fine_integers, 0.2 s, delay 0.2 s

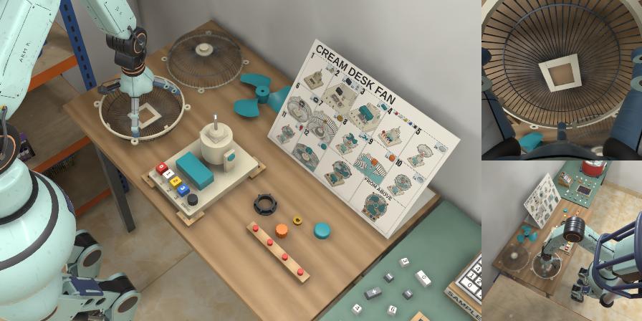R 388 115 39, 1 0 -100, 71 71 1, 142, tips 0 -104 130, 90 52 133, -90 52 133. Base. Camera -75 -794 1168, 39 43 -81, 74 -67 0
38808,11524,3865,11969,29004,99,14210,0,-10406,13039,9047,5231,13307,-9018,5203,13328,0,0,0

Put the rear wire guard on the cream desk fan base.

38823,11348,9267,11975,29006,71,14210,0,-11031,12574,9786,5609,12579,-9787,5703,12541,-2,-8,0
